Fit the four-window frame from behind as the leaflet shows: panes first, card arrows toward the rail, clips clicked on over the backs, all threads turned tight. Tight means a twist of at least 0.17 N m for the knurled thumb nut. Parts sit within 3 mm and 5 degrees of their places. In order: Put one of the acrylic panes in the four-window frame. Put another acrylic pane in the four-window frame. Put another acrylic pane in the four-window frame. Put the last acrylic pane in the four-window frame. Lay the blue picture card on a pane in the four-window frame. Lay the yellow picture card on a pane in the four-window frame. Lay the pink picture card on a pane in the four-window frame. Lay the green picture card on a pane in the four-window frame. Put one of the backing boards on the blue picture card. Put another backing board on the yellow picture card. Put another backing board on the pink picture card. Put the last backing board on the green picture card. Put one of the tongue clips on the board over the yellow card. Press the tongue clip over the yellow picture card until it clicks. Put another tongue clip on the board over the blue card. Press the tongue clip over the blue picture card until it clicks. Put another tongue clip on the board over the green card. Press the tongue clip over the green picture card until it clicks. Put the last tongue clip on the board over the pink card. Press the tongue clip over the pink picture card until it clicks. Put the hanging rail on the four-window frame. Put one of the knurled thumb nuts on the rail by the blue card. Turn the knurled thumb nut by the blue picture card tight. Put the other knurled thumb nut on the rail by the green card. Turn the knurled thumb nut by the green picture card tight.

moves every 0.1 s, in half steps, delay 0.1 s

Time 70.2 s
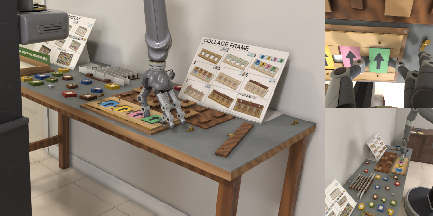C519 R500629609500600500575500434051t500462676i530610668m500536678r470610668e475465606

R500502500
hold
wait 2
R500498500
R498498499
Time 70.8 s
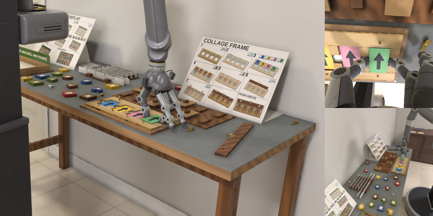C519 R500629609500600500575500434051t500462676i530610668m500536678r470610668e475465605

hold
hold
hold
R500502500
hold
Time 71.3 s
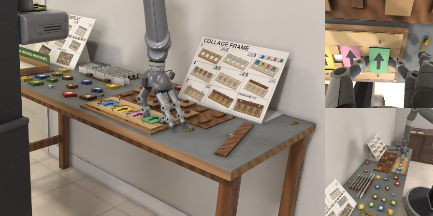C519 R500629609500600500575500434051t500462676i530610668m500536678r470610668e475465605

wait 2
R500500500t500502500m500498500
R500502500t500501500m500499500
Rt500498500m500501500
R500498500t500497500m500503500
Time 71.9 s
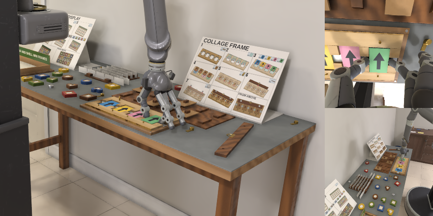C519 R500630609500600500575500434053t500461676i530610668m500537678r470610668e475465605

Rt500497500
R500498500i500503498r500503498
R500498500i500508494r500508494
Rt500499500i500511492m500501500r500511493
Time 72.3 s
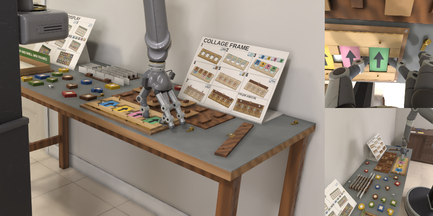C519 R500629609500600500575500434057t500459676i530612667m500539678r470611667e475465605

Ri500510492r500509493
Ri500507495r500507495
R500496500
R499480502i500502498
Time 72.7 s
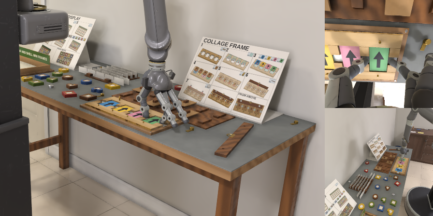C519 R500629609500600500575500434058t500458676i530624658m500540678r470624658e474464605

R500464509r500501499
R500458540i500502498
R498464575i500504496
R499480603
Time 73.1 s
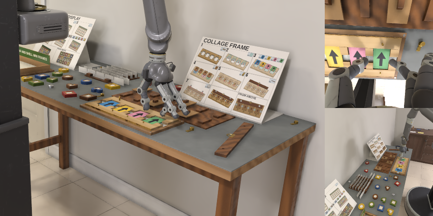C519 R500621617500600501575500434059t500458676i530622660m500540678r470625657e466459612

R500494614
R498500618
R499502616i500503497
R499502612
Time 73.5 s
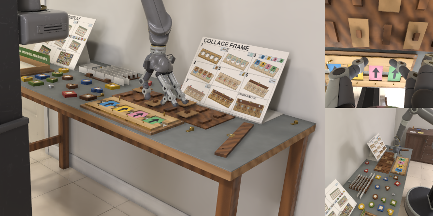C519 R500620643500600500575500434059t500458676i530622660m500540678r470625657e454465629

R499504603
R499514572i500505496
R501522538
R501518516i500503497
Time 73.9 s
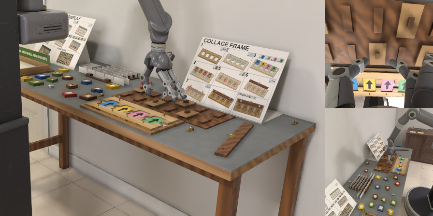C519 R500622659500600499575500434059t500458676i530624658m500540678r470625657e449471636

R501508503
hold
hold
R500500500
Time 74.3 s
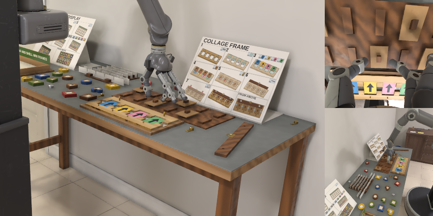C519 R500624660500600500575500434059t500458676i530625657m500540678r470625657e449473637

hold
R500502500500498500500
R501510498
R503520499500496500500
R502526501
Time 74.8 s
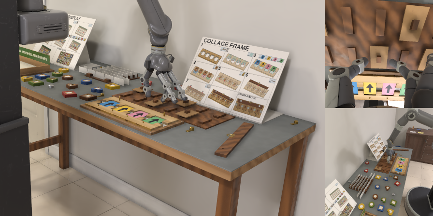C519 R500626660500600500576500435059t500458676i530625656m500540678r470625657e450475637

R500524500
R499516497
R500506500500500500500
hold
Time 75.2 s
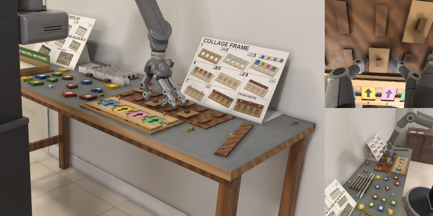C519 R500630660500600500576500436058t500458676i530625656m500540678r470625657e451478638

hold
Rt500505500m500495500
hold
Rt500505500
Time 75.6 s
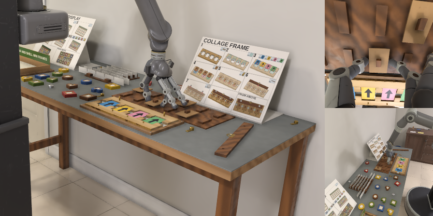C519 R500630660500600500577500436054t500460676i530625656m500537678r470625657e451478638

Rt500501500m500499500
Rt500503499i500496504m500495499r500496503
Ri500493506r500493506
R501492498t500504499i500493506m500494499r500493506
R500472500i500494505r500492506
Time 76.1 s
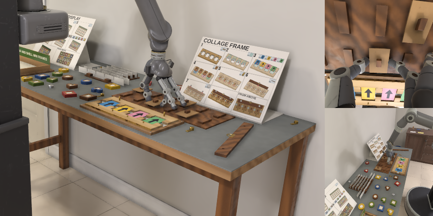C519 R500630660500600500576500436052t500462676i530619662m500536678r470619662e451477638

R479456496i500493505r500492506
R446454486
R416464480i500496503r500494504
R397484477500502500500i500495503
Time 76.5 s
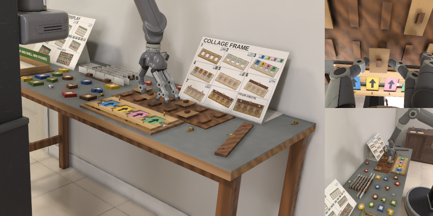C519 R490620657500600500576500436052t500462676i530613667m500536678r470611668e445466636

R388498474
R384500472499502502500
R388504472
R396512474
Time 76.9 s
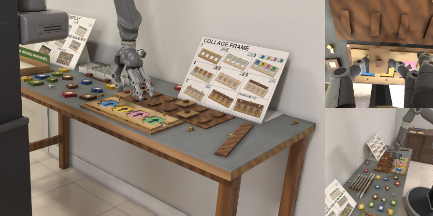C519 R468620652500600501576500434052t500462676i530608669m500536678r470608669e438459635

R424524481499502502500
R462536492
R487534498
R500518500
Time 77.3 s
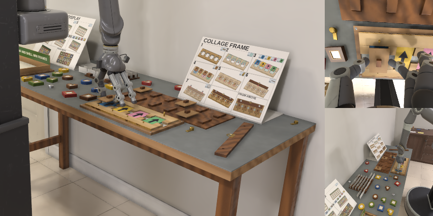C519 R454627649500600500575500434052t500462676i530608669m500536678r470608669e437461637

R500506500500500500500
hold
hold
hold
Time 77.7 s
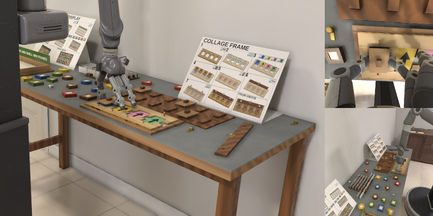C519 R454628649500600500575500434052t500462676i530608669m500536678r470608669e438462637

R500504500
R498508499
R499508502
R500504500
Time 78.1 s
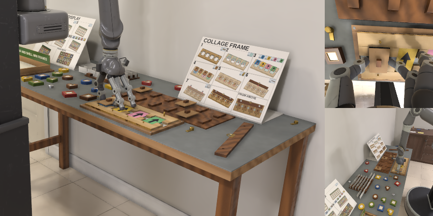C519 R454629649500600500575500434052t500462676i530608669m500536678r470608669e438463637

R500502500
R500502500
hold
hold
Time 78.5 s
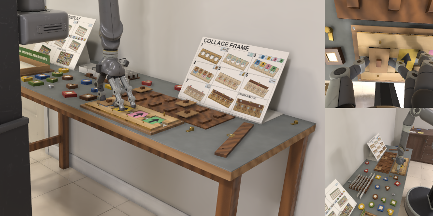C519 R454630649500600500575500434052t500462676i530608669m500536678r470608669e439463638

hold
R500500500t500502500m500497500
R500502500t500499500m500499500
R500500500t500498500m500501500
Rt500497500m500503500
R500498500
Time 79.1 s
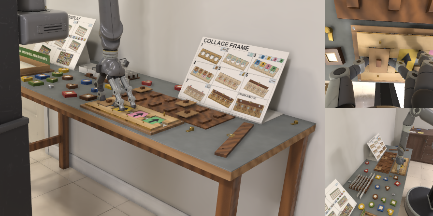C519 R454630649500600500575500434055t500460676i530608669m500538678r470608669e439464638

R500498500i500504498r500504498
R500498500i500510493r500510493
Rt500499500i500512491r500512491
Ri500510492m500501500r500510492
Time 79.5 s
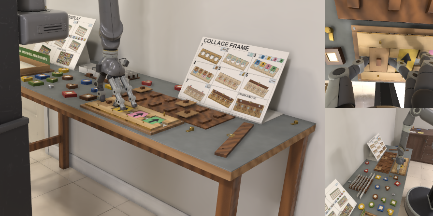C519 R454629649500600500575500434058t500459676i530617664m500539678r470617663e439463638

Ri500507494r500507494
R500496500
R500480500i500503498r500502498
R504464506
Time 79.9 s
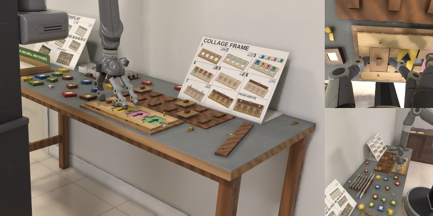C519 R454628649500600500575500434059t500458676i530623658m500540678r470623658e438463638

R519458534r500501499
R535464567
R548480592
R554496602
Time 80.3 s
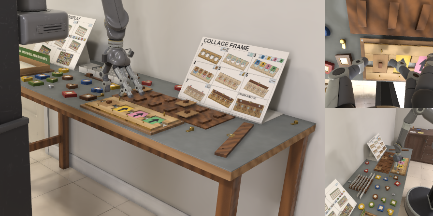C519 R461620662500600500575500434059t500458676i530625657m500540678r470624657e427461641

R556502605
R556500605
R555500604
R555500604
